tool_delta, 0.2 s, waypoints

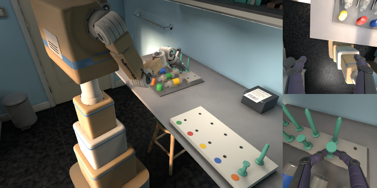R 236 611 1158, 49 71 51, 73 0 -69, 11, tips 0 -13 146, 0 16 147. L -229 471 1254, 0 100 0, 62 0 -79, 126, tips 0 75 146, 0 -74 147. Base. Camera 671, -2 57 82, 100 4 0

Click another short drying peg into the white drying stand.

R508513480499500501489t500513494i500479491 L500500500 B500500500
